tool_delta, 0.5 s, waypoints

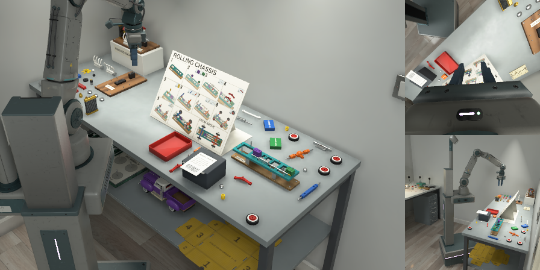R -263 821 1700, -5 100 -1, -23 0 97, 39. Base. Camera 1134, 0 57 82, 100 0 0

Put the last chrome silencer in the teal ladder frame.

R500500500 B635481335
